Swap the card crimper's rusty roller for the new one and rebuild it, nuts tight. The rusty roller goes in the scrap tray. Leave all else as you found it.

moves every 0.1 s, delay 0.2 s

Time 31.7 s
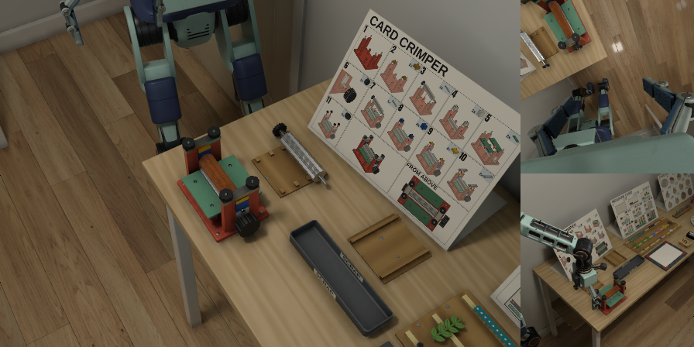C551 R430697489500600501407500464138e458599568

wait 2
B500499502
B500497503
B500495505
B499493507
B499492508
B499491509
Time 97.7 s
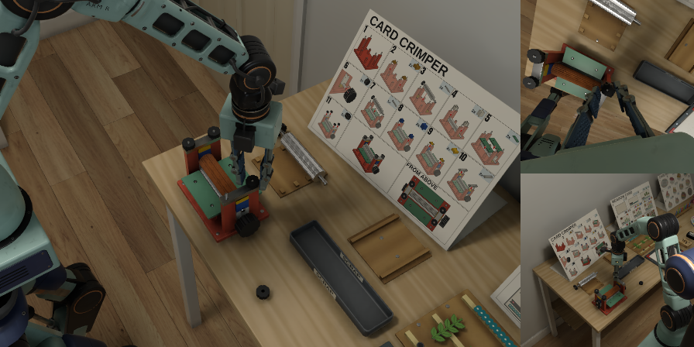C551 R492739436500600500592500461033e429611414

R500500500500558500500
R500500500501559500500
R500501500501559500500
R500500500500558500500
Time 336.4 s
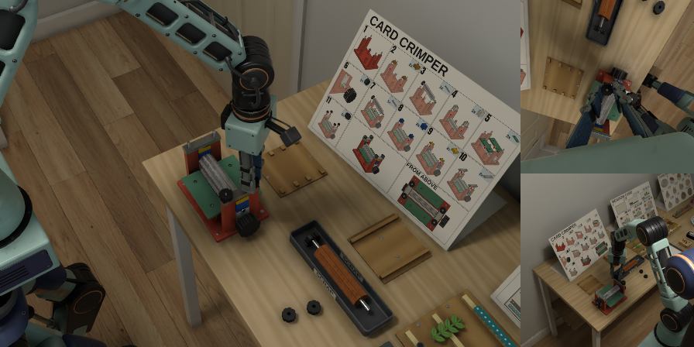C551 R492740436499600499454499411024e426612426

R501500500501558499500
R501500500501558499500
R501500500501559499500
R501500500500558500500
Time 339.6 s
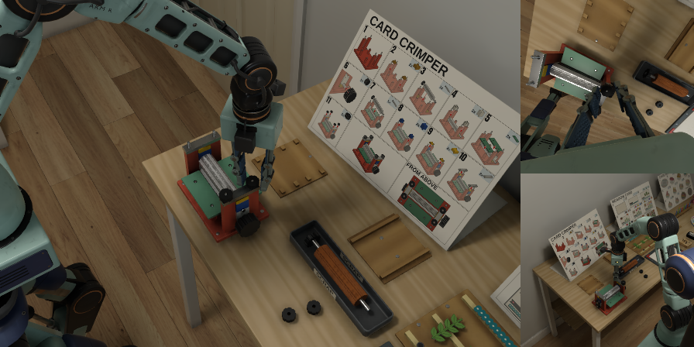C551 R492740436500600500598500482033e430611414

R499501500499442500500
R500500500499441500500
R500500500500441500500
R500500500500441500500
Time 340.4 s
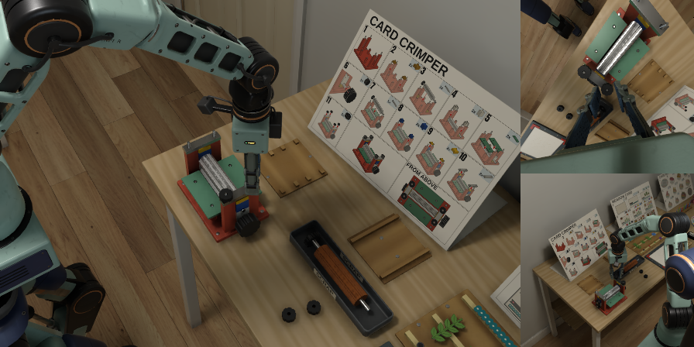C551 R492740436500600500498500600033e434614400

R500500500
hold
hold
R500500499500514500500
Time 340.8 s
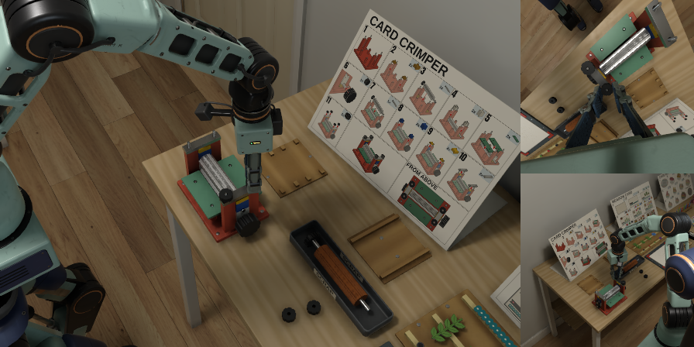C551 R492740436500600500487500599024e435614398

R500500499500538500500
R500500500500554500500
R500500500501558500500
R500500500501559500500
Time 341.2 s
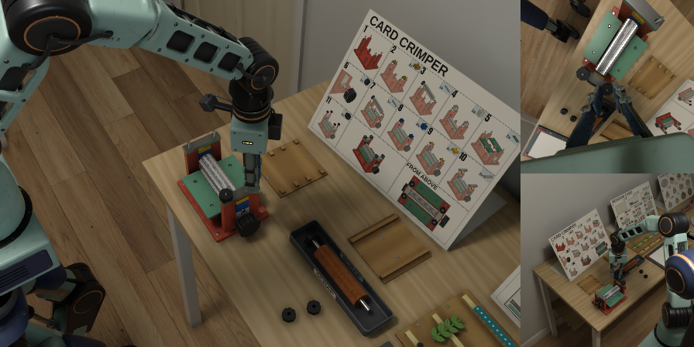C551 R492740436500600500524500597023e434613400

R500500500501558500500
R500500500500559500500
R501500501500558500500
R501500501501558500500
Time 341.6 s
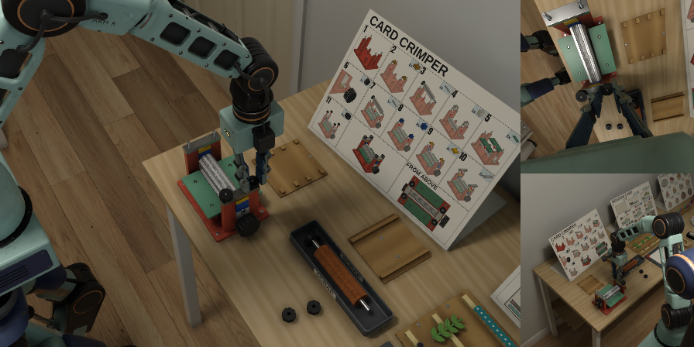C551 R492740436500600500591500541023e432612407

R501500501501558500500
R501500501500559500500
R501500501500558500500
R501500501501559500500
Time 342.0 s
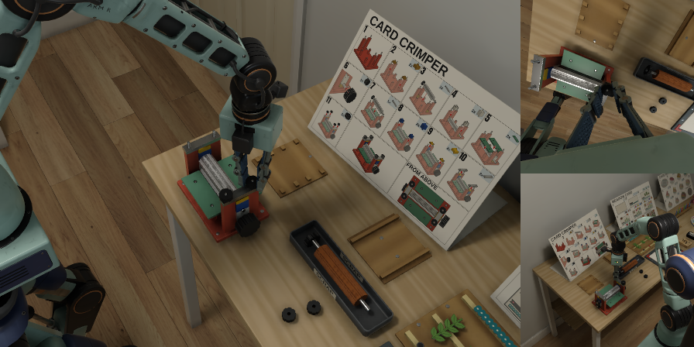C551 R492740436500600500589500455023e430611414

R501500501501559500500
R502500501501558500500
R502500501501559500500
R502500501501559500500
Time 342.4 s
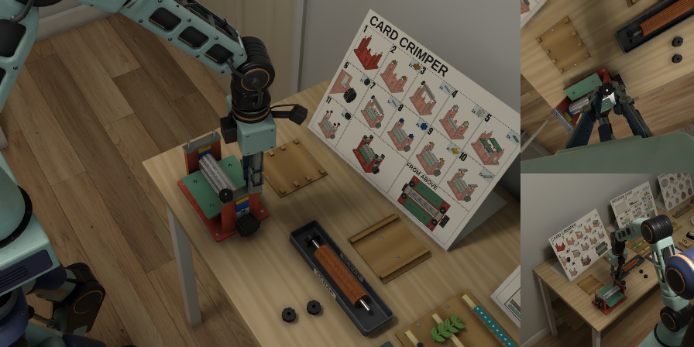C551 R491740436500600499521500402023e428611420

R502500500501559500500
R501500500501558499500
R501500500501559499500
R501500500501558499500
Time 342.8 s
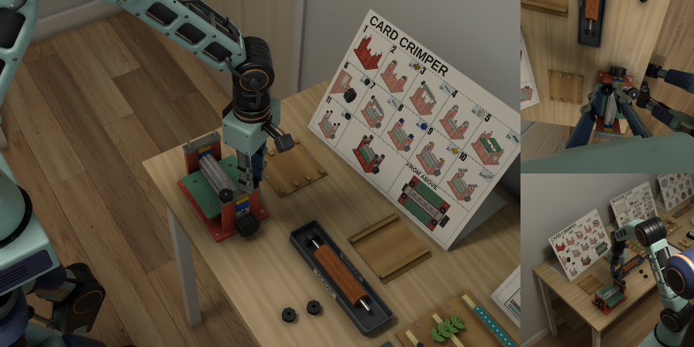C551 R492740436499600500436499423023e426612427

R501500500501559500500
R501501500500558500500e494506521
R501501500500559500500
R501501500500545500500
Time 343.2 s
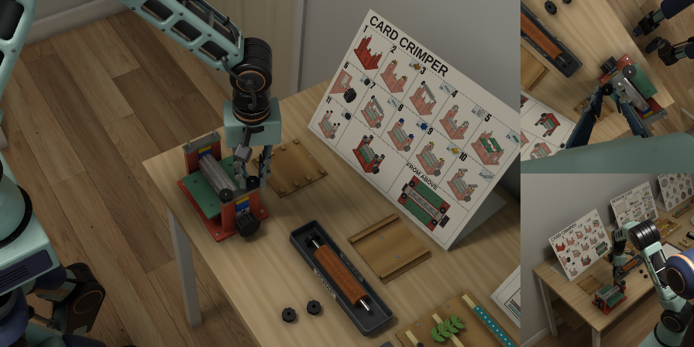C551 R492740436500600501400500502023e424613434

R500500500500521500500
hold
R500500500500500500500
hold
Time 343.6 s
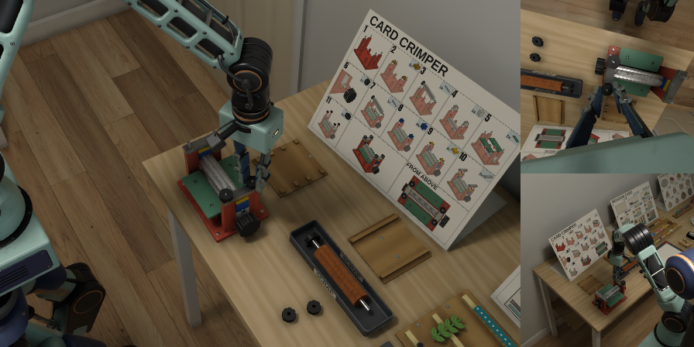C551 R492740436500600500415500552023e422615440

R500500500500500500510
R500500500500500500509
hold
hold
R500501500500487500500
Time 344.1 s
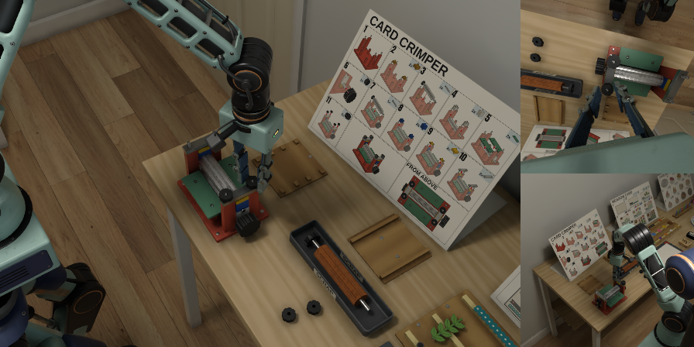C551 R492740436500600500415500552033e422615440

R500501500500465500500
R500500500499450500500
R500499500499446500500
R500499500500445500500
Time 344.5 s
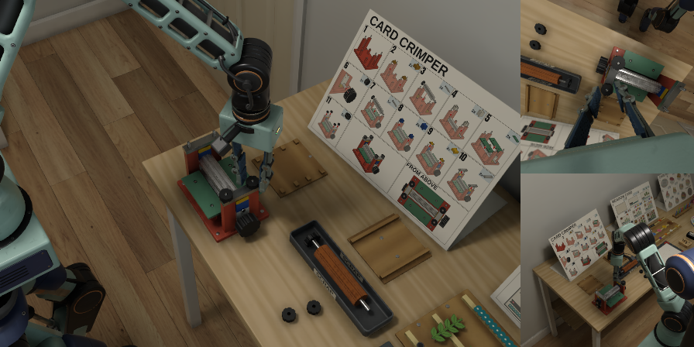C551 R492740436500600500404500529033e423615438

R501500500500445500500
R500500500500445499500
R500500500500445499500
R500500499500446500500
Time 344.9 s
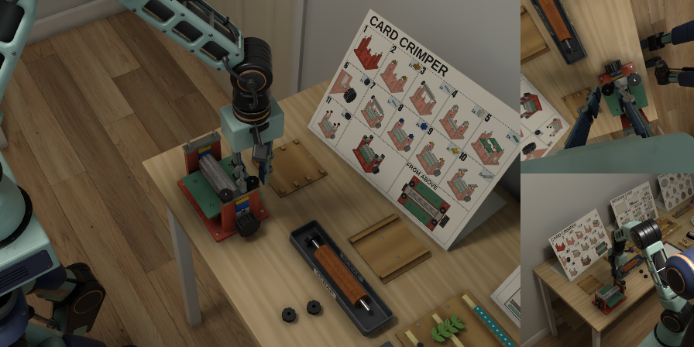C551 R492740436500600500414500449033e425613431

R500500500499445500500
R500500500499445500500
R500500500500445500500
R500500499500445500500
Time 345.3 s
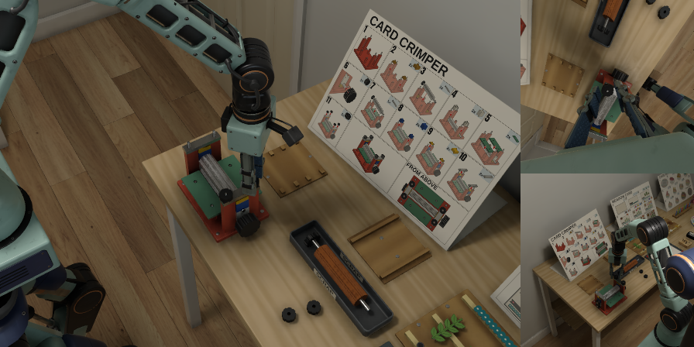C551 R492740436500600500481500402033e427612424

R500500500499444500500
R500500500499445500500
R500500500500445500500
R500500500500446500500
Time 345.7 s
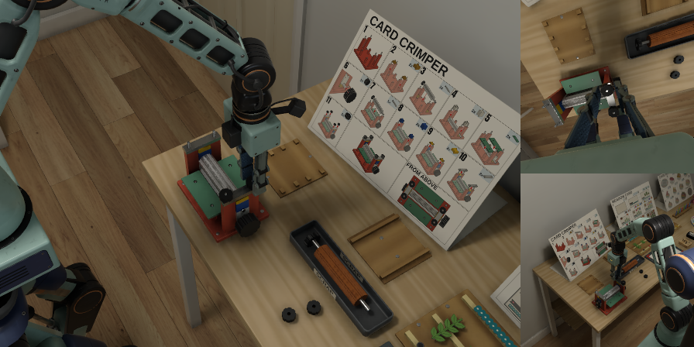C551 R492740436500600500560500420033e428611418

R500500500500446500500
R500500500500445500500
R500500499499446500500
R500500500499446499500
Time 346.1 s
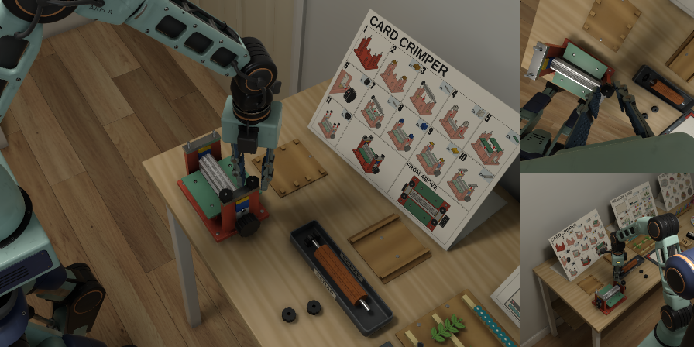C551 R492740436500600500600500493033e430612412

R500500500500445500500
R500500499500445500500
R500500500500446500500
R499501500500459500467
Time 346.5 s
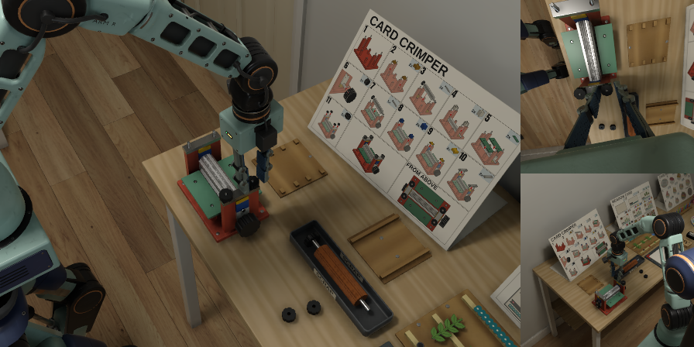C551 R492740436500600500572500570033e432612406

R500500500500481500500
R500500500500496500500
hold
hold
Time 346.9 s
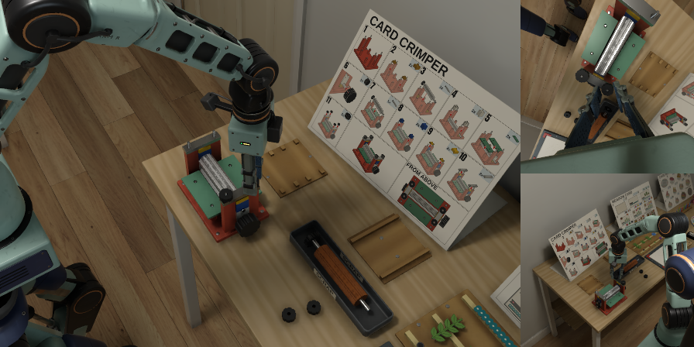C551 R492740436500600500521500598025e434613402

hold
hold
hold
R500500500500522500500
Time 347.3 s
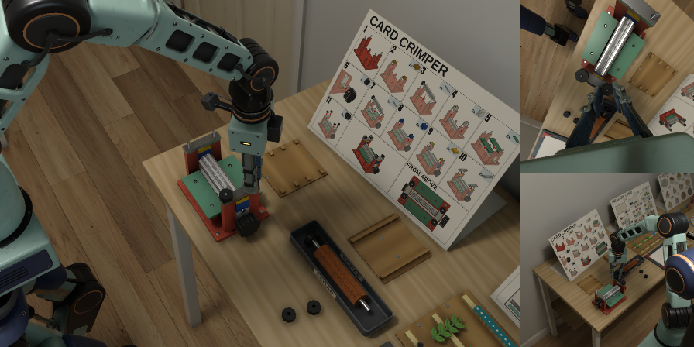C551 R492740436500600500521500598024e434613402

R500500500500544500500
R500500500500551500500
R500500500501550500500
R500500500501551500500
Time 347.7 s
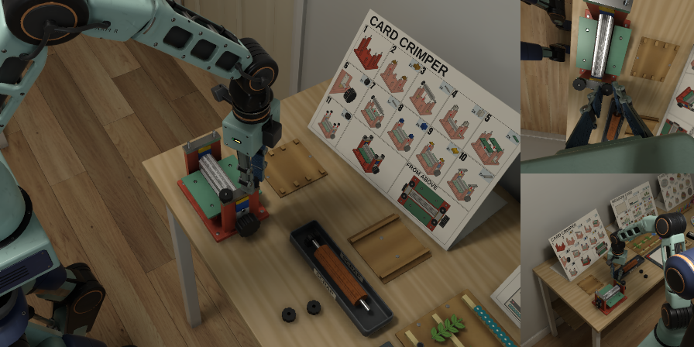C551 R492740436500600500560500580024e433613404

R500500500501551500500
R501499501500552500500
R501499501500551500500
R501499501500550500500
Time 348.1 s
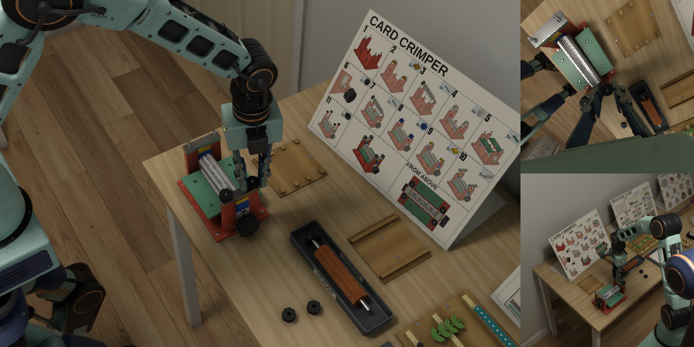C551 R492740436500600500599500514024e431612410

R501499501501552500500
R501499501501551500500
R501499501501552500500
R501499501501550500500
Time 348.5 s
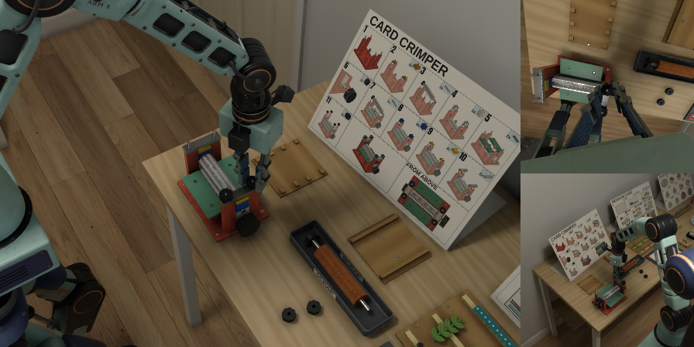C551 R492740436500600500580500439024e429611416

R502499501501552500500
R502499501501551500500
R502499500501552500500
R502499500501551500500
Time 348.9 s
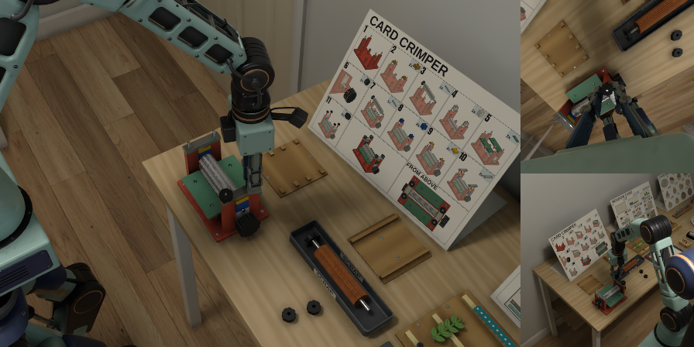C551 R491740436500600499513499401024e427611421

R502499500501549500500
R502499500501539499500
R501499500501529499500
R501499500501525499500
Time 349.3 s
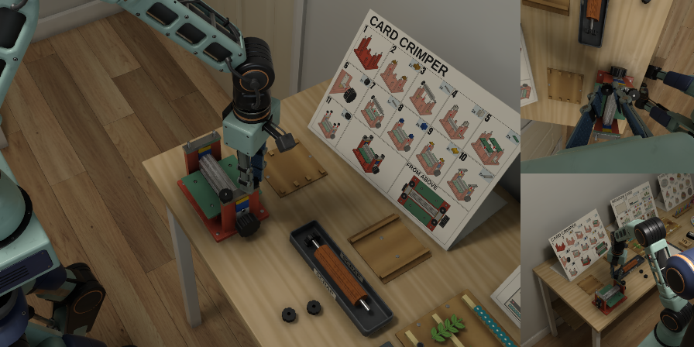C551 R492740436499600499442499418024e426612427

R501499500501524499500
R501499500501524499500
R501499500501525499500
R501499500500524499500
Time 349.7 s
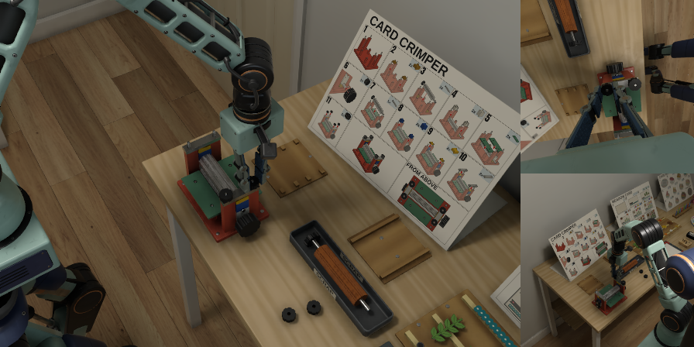C551 R492740436499600500415499447024e425613430

R501499500500524499500
R501499500500525499500
R501499500500523499500
R501499500500517499500
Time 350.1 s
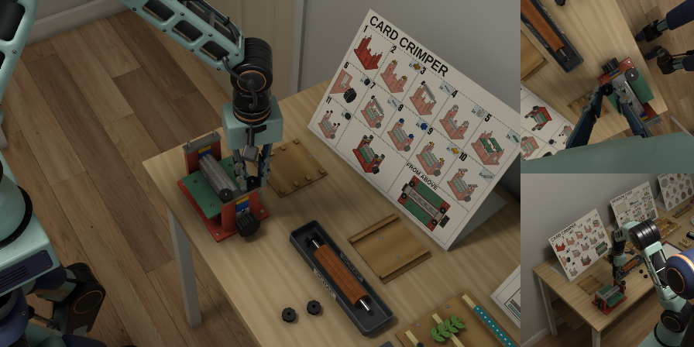C551 R492740436499600500402499482024e425614433

R500500500500498500500
hold
hold
hold
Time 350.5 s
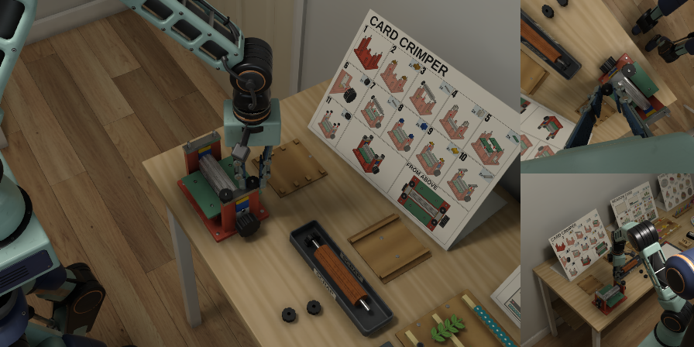C551 R492740436499600500400499494024e424614435

hold
R500500500500499500514
hold
hold
hold
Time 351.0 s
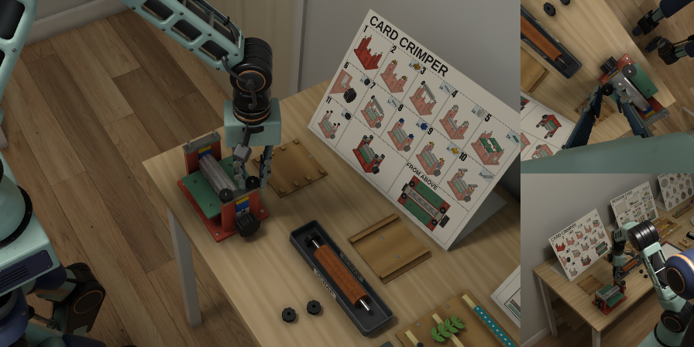C551 R492740436499600500400499493030e424614435

hold
hold
R500492500
R500484500
R499484500500500499500
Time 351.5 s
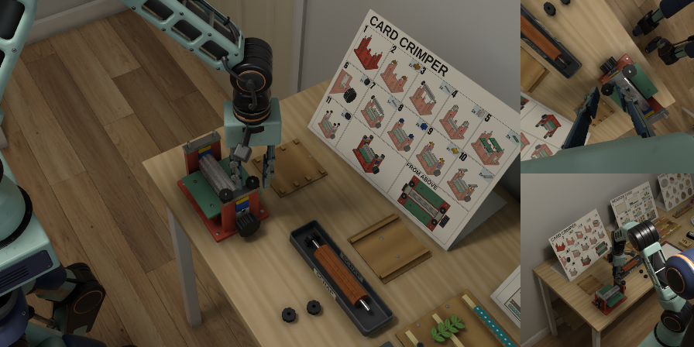C551 R492740436499600500400499492038e424614434

R500490498500499500500
R503495494500492500500
R508498487500483500500
R515500474500469500500
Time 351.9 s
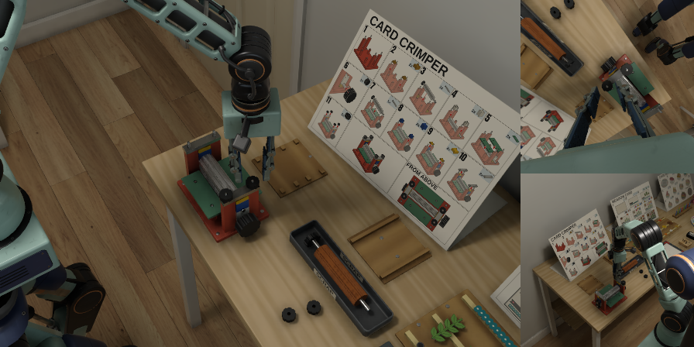C551 R492734436500600500401500490038e421611433

R521501463499456500500
R525500456499450500500
R527500452500446499500
R528505450500444499500
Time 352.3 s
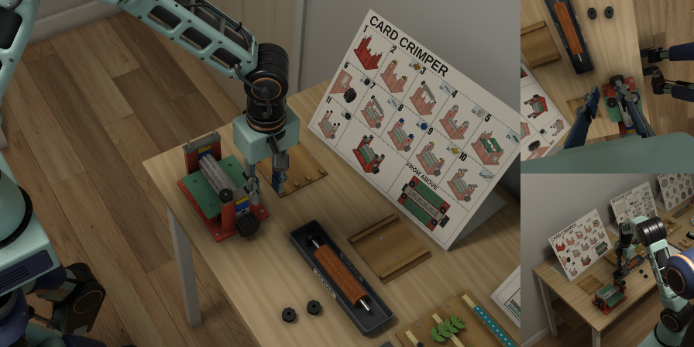C551 R499734423500600500419499441038e426612426

R528511450499445500500
R527523451499445500500
R526534454500446499500
R522540461500454499500
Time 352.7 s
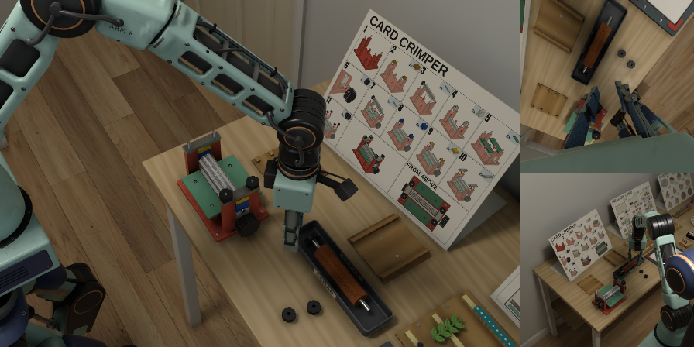C551 R511738402499600500489500401038e437617412

R516539473499465499500
R509535486499479499500
R503528495500492499500
R500519499
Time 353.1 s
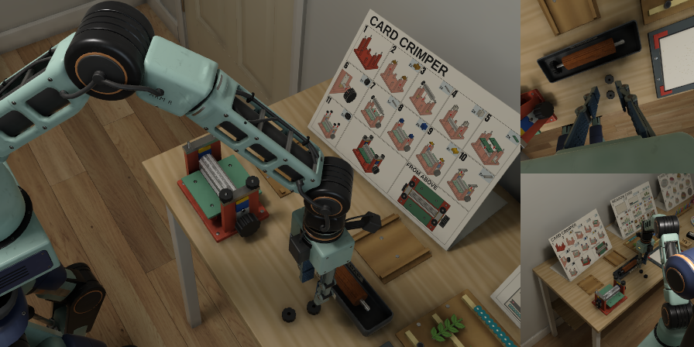C551 R519755386499600500550501413038e450629398

R500511500
R500505501
hold
hold
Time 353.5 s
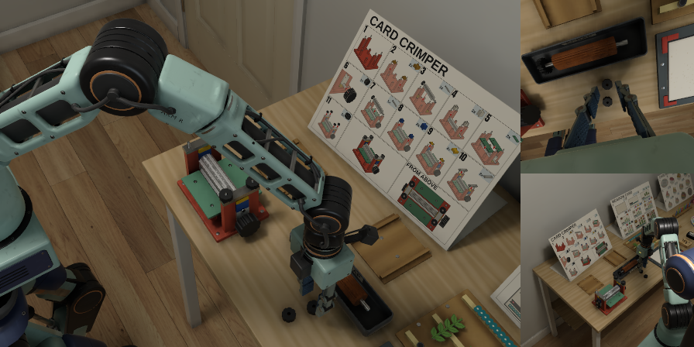C551 R520762386499600500553501415038e454634396

hold
R500504500
R500510500
R500514500
R500515500
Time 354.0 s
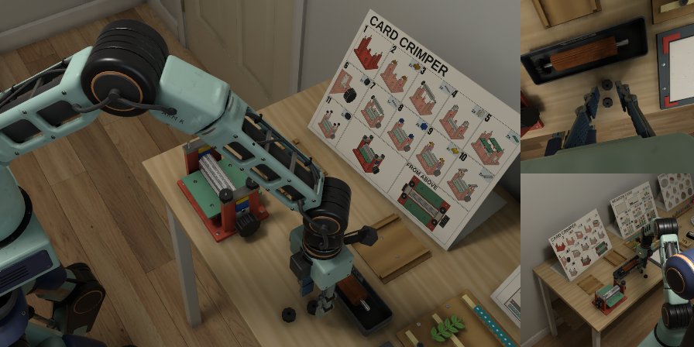C551 R520763386500600500553500415038e454634397

R500511500
R500507500
hold
hold
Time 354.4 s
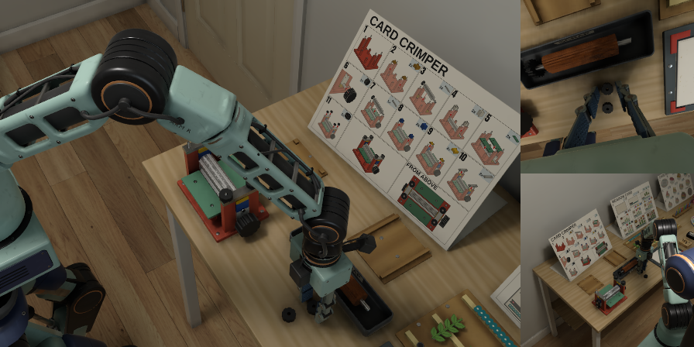C551 R520769386500600500553500415038e457638396

R500500500499500499462
hold
R500500500500500500500
hold
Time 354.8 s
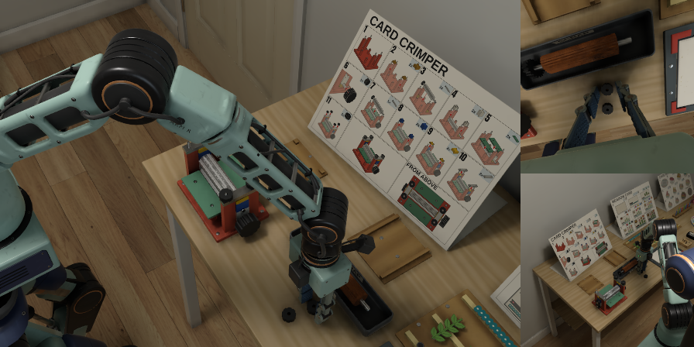C551 R520769386500600500553499415036e457638397

hold
hold
hold
hold
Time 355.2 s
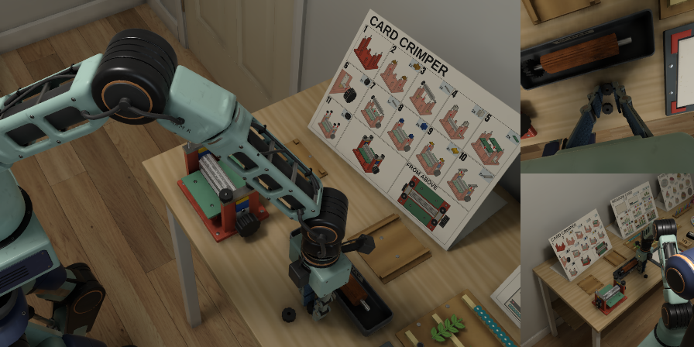C551 R520769386500600500553500415024e457638396

R500493500
R500485500
R500473500
R499464501500499500500
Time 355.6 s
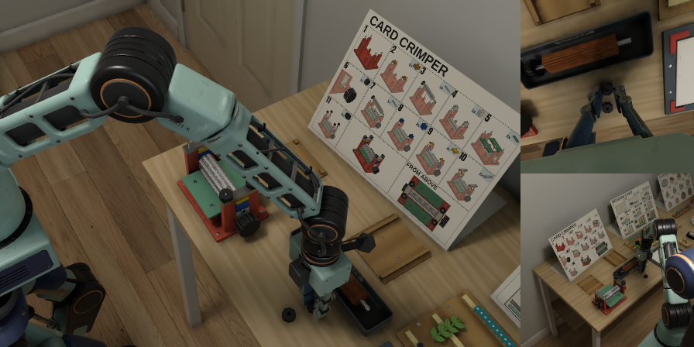C551 R520767386500600500553500415023e456637397

R496459506500495501500
R491459513500488501500
R484459525500477500500
R477461536500467500500
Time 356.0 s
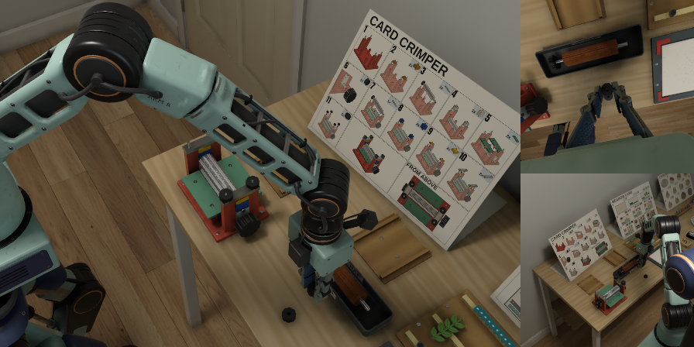C551 R519751387500600500558500418023e450629397

R473468544499461501500
R471480546499457501500
R471490548500455501500
R470497549500455501500
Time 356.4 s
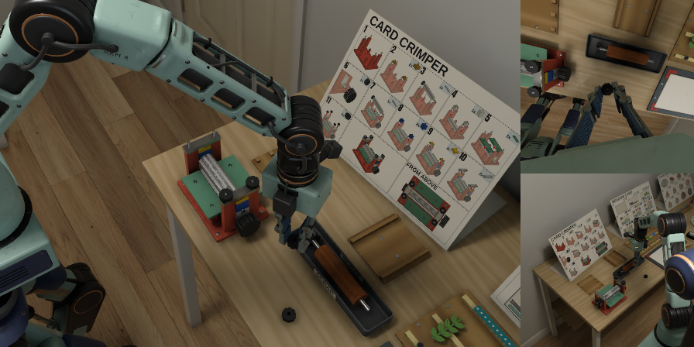C551 R509736404501600499590499457023e437616401

R470500549500455501500
R470501548500455501500
R470500547500456501500
R470500548500456501500
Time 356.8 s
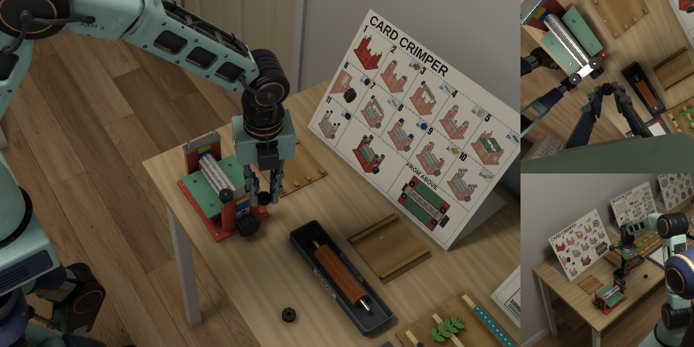C551 R495735425501600500596500526023e429610404

R470500549500455500500
R471500548501456500500
R470501547501456501500
R472501545500458501500
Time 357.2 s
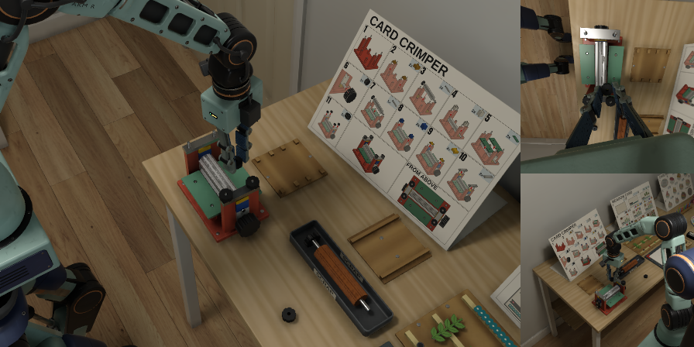C551 R482734447501600500558500582023e426608408

R476500539500464500500
R482500530500473500500
R489500517501484501500
R495500508501493500500
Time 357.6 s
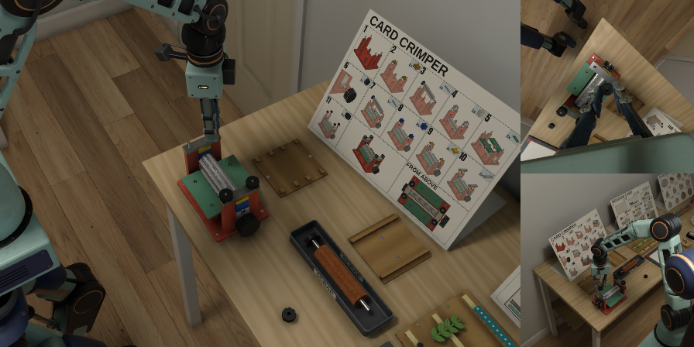C551 R471734465500600499503500600023e426609413

hold
R500500500500500500500
hold
hold
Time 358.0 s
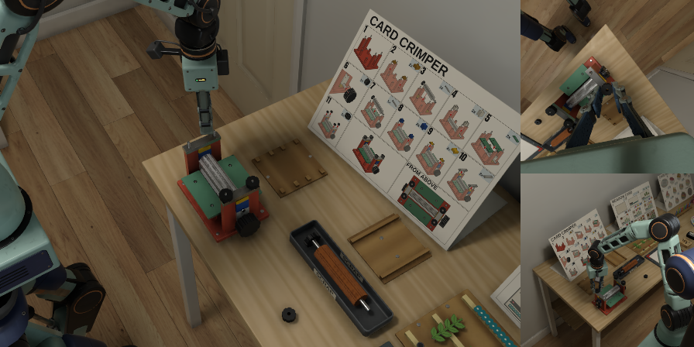C551 R469734468500600500492500600023e426609414

hold
R502500500
R504501500
R506502499
R506501499
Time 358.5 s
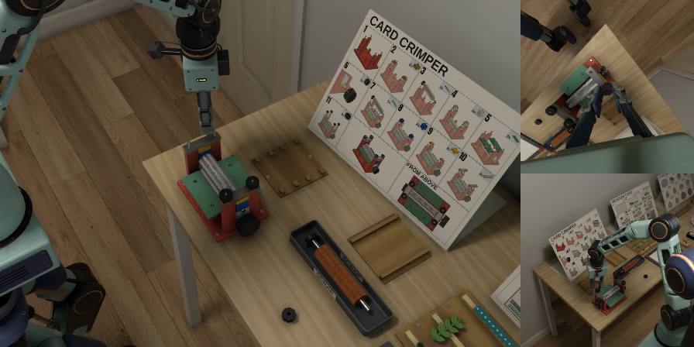C551 R469735468500600500492500600023e427610414

R506501500
R505502500
R502504500
R500505500
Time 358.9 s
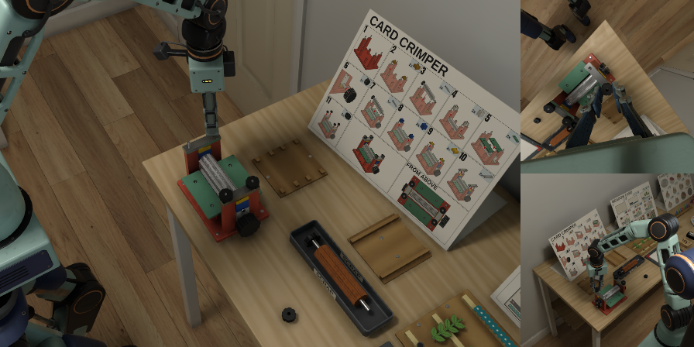C551 R472735468500600500492500600023e428611414

R500505500
R500505500
R500505500
R500506500
